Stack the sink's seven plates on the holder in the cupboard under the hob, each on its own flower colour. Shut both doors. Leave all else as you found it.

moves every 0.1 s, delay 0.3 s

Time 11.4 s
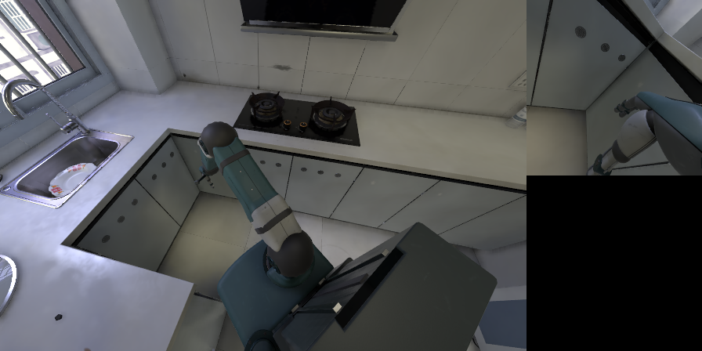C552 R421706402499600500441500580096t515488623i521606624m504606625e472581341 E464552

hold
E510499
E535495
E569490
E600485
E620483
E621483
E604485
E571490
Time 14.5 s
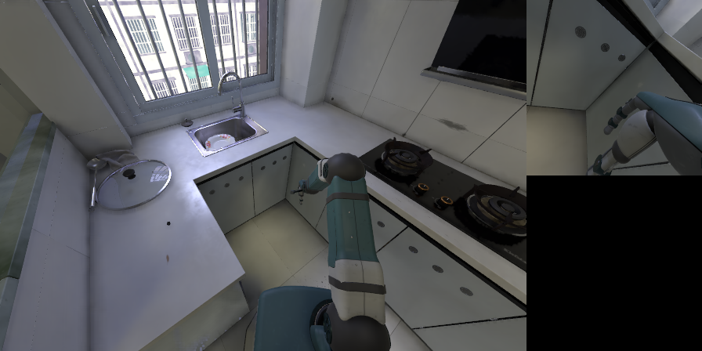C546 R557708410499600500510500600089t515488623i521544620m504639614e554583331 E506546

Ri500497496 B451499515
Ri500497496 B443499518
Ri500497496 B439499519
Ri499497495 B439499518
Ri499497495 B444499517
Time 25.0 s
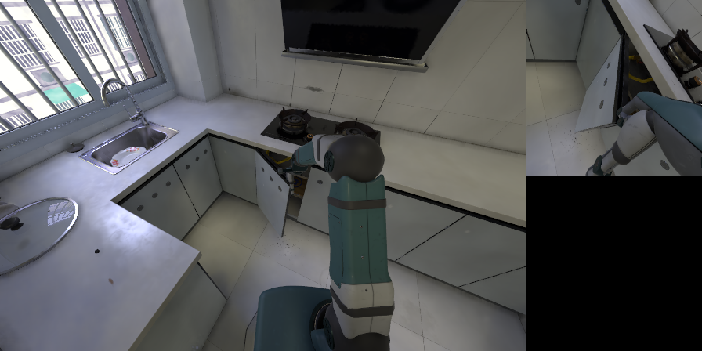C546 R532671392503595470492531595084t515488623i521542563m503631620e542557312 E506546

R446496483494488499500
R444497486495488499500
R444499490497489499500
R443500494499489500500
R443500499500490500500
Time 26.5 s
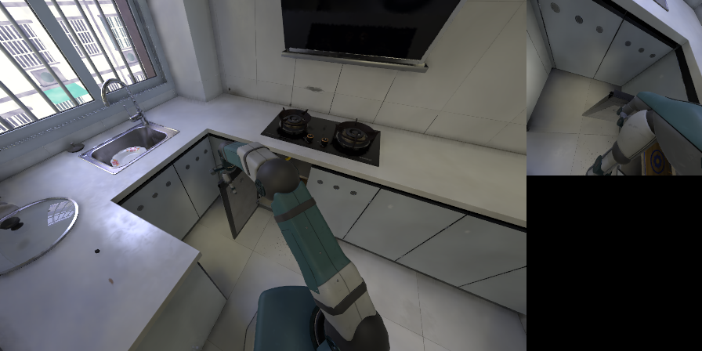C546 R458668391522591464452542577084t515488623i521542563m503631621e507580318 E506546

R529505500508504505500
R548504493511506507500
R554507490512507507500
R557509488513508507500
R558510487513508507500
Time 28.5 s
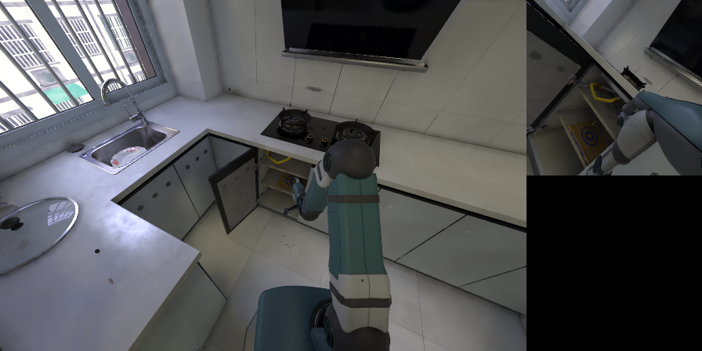C546 R548685394502587549503451587084t515488623i521542563m503631620e549568322 E506546

R541510537516507497500
R532507530513505498500
R516504516
hold
hold
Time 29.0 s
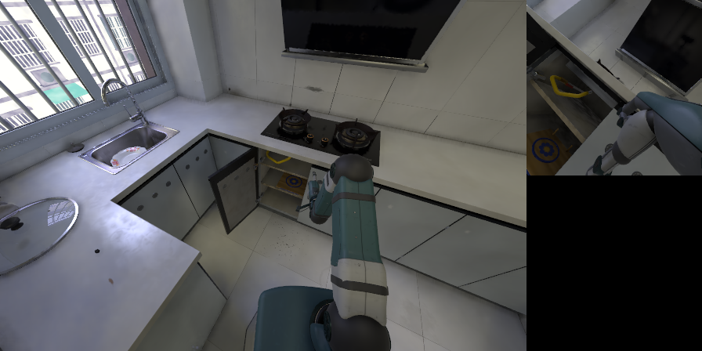C546 R569690410512570570512429569084t515488623i521542563m503631620e560587332 E506546

hold
R504499510500500499500
R508498520501501499500
R510499522
R508500519
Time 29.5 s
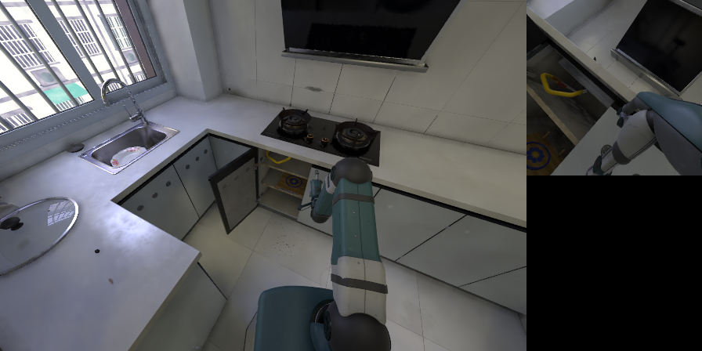C546 R571690413513569571512428568084t515488623i521542563m503631620e561589333 E506546

R507500516500501500500
R506501513
R504501506497500501500
R501502500493500501500
R500501494488500502500
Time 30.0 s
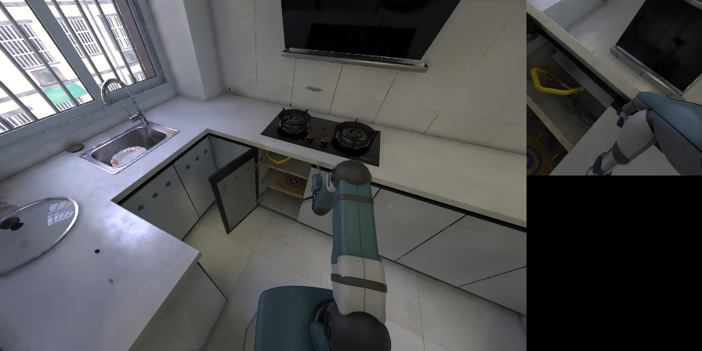C546 R575690422514568572513427567084t515488623i521542563m503631620e562592333 E506546

R499502490483500503500
R498502488481500504500
R497503489480500504500
R497502489479500504500m500490507
R497502489480500504500m500486510
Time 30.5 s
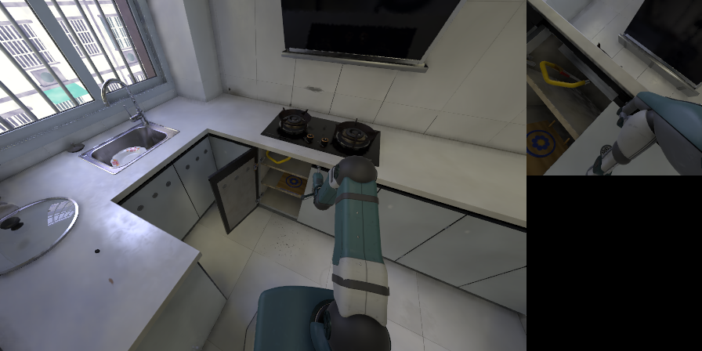C546 R575690419511582555515443581089t515488623i521542563m503640614e562583330 E506546

R496504489485500503500
R495507488
R494509486
R493509485497500501500
R492509483499499501500
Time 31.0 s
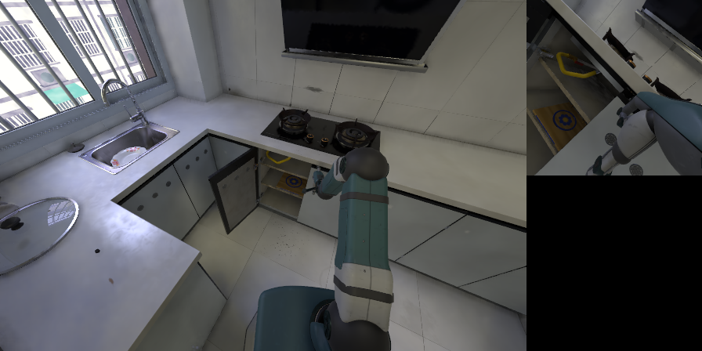C546 R574688414507593536517463592093t515488623i521542563m503649606e560574325 E506546

R491510478502499500500
R489510473504499500500
R487510469504499500500
R486509465504499500500
R485508462504499500500
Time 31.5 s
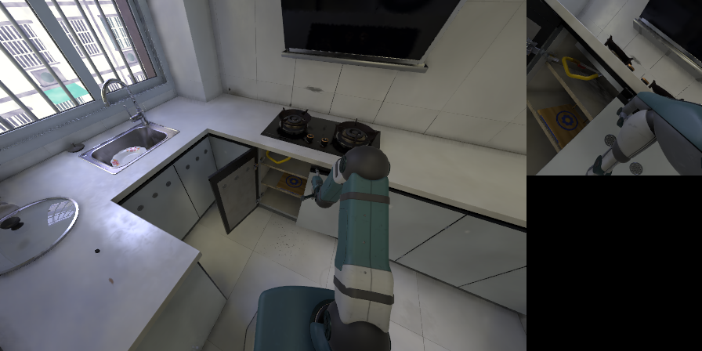C546 R570689405508590543515456589092t515488623i521542563m503646609e559572324 E506546

R485507463503498500500
R485506465502498500500
R482504470500497500500
R477500476498496500500
R472497485495494500500
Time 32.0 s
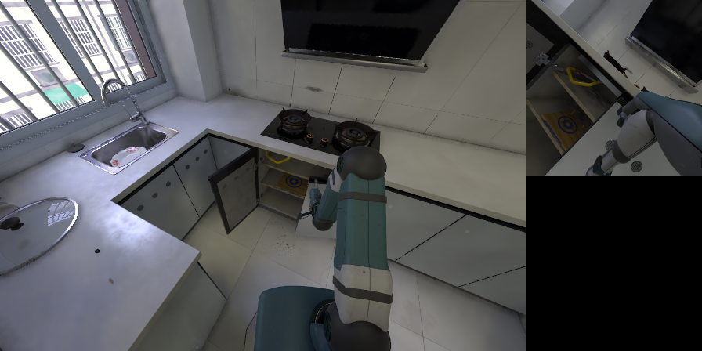C546 R564690387508584553513446583089t515488623i521542563m499642612e558573325 E506546

R471495491494493500500
R479497496495495500500
hold
R497499500
Rm500499500
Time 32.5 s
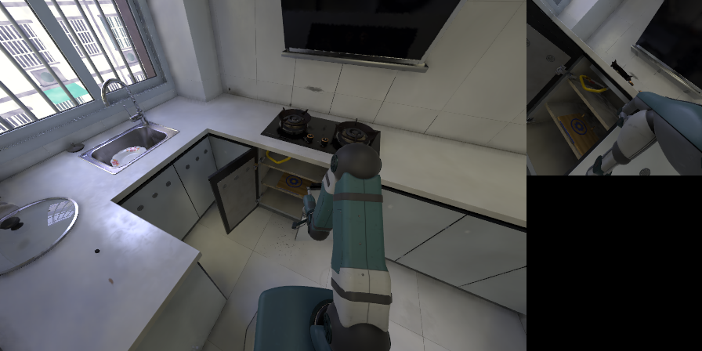C546 R553688379504586550506450586084t515488623i521542563m503631621e552569322 E506546

hold
hold
R499493505492500501500
R498487509485500501500
R497482510482499501500
R498482510481499501500
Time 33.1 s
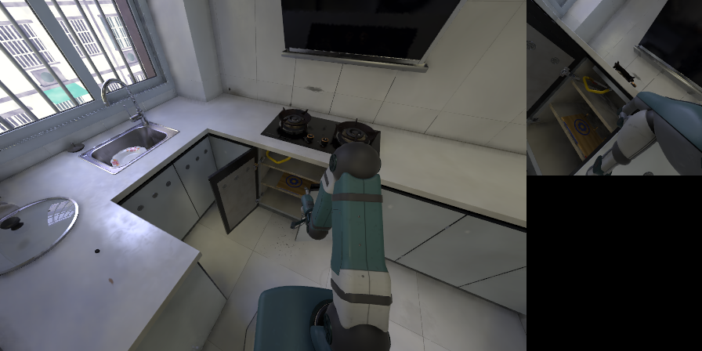C546 R552688379504587548506451587083t515488623i521542563m503629621e552566320 E506546

R499482511480500502500
R501483512481501502500
R506484512481501501500
R512485511481502501500
R521487509481504502500
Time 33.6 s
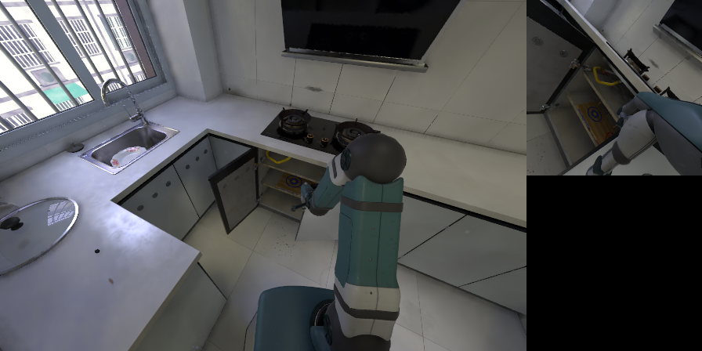C546 R551680384501598518506482598083t515488623i521542563m503629621e550553307 E506546

R529489505482506502500
R531491494484507502500
R527492482486506502500
R517494472489504502500
R510495467492503501500
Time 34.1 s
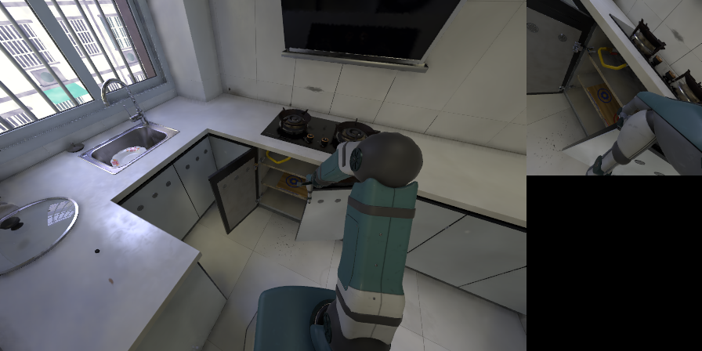C546 R560673386498599485513515598083t515488623i521542563m503629621e554552305 E506546

R508497462494503501500
R509497460494504501500
R511497455493505502500
R513496450493506502500
R517496447494508502500
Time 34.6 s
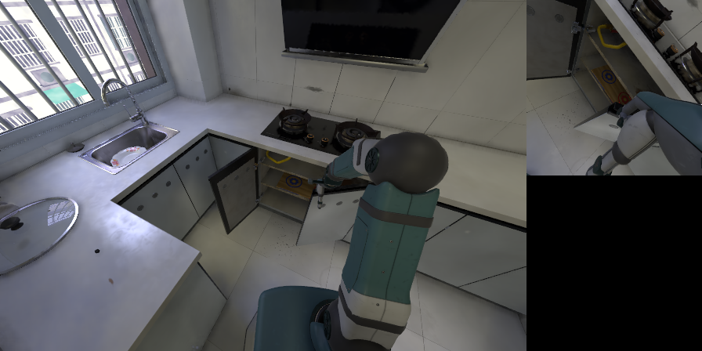C546 R567670370493595470520531593083t515488623i521542563m504630621e556547297 E506546

R521497448495510501500
R525498449497512501500
R529499450498513501500
R534500453499515500500
R538500456499517500500
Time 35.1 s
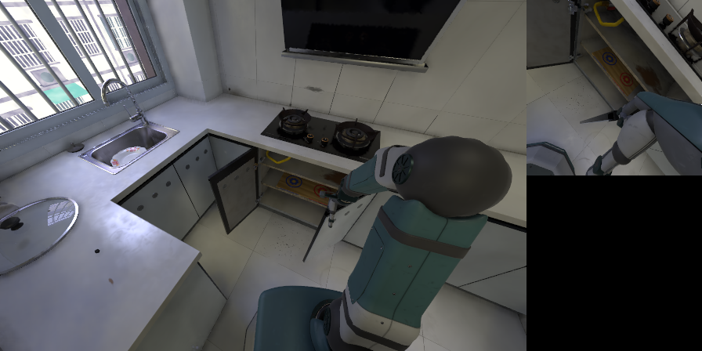C546 R575668344486592462532540586083t515488623i521542563m503630621e557540282 E506546

R540500462499517500500
R541500468500516500500
R541500475500515500500
R539500479500514500500
R538500480500512500500
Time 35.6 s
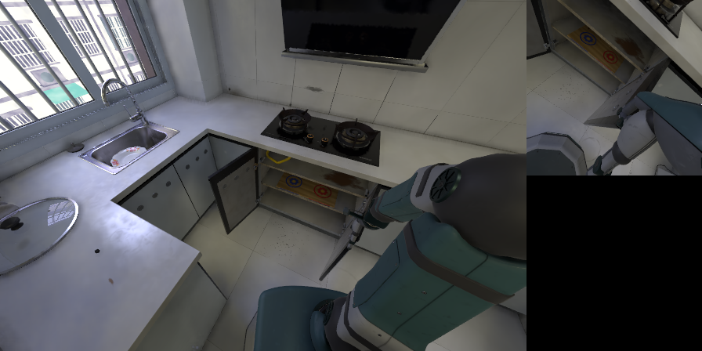C546 R591668322475591467554542573083t515488623i521542563m503629621e561538272 E506546

R535498484501510499500
R523484500505504494500
R509469518509497490500
R500461528511493487500
R498460532512492487500
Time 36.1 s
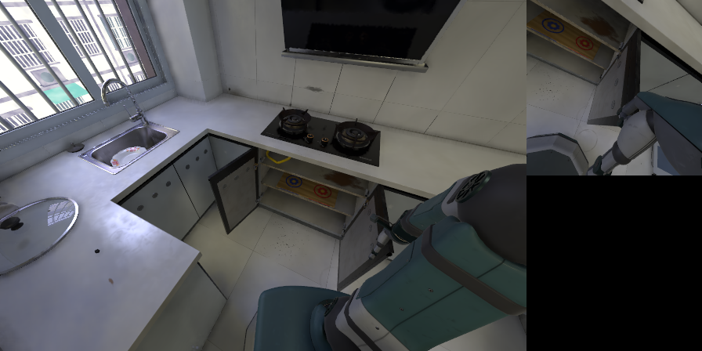C546 R609667313469592474570540559083t515488623i521542563m503629621e564538270 E506546

R496461533513492488500
R494461533513492488500
R492461533514492488500
R491461534514492489500
R489462534514493490500
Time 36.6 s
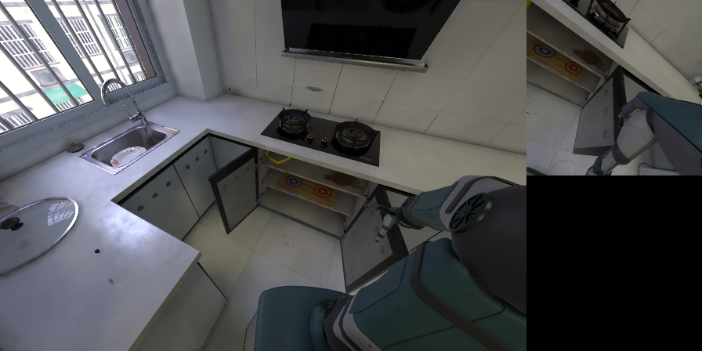C546 R610647329493599492567511573083t515488623i521542563m503629621e550535259 E506546

R488462534514493490500
R486462534515492490500
R485462534515492491500
R484463534515493491500
R483463534516493492500
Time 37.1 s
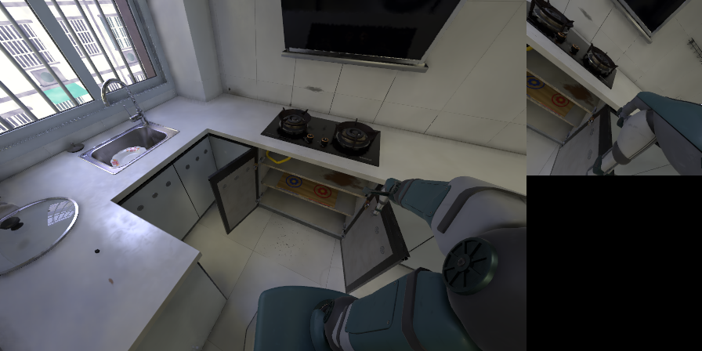C546 R606627347512598517555479581083t515488623i521542563m503629621e544535250 E506546

R481462534516492492500
R481465531515493493500
R487478520510495495500
hold
hold
